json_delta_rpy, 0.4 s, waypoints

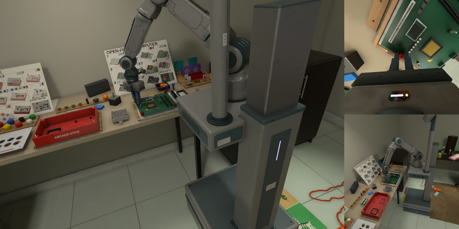R 432 374 43, 0 0 -100, -79 -61 0, 14. Base. Camera -582 492 544, 81 -25 -52, -35 -93 -11

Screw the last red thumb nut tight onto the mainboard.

{"arm": {"position": {"x": -0.3, "y": -0.4, "z": 0.1}, "rotation": {"roll": 0.0, "pitch": -0.1, "yaw": -51.1}, "grip": 0.00}, "base": {"forward": 0.0, "left": 0.0, "turn_left": -0.1}}
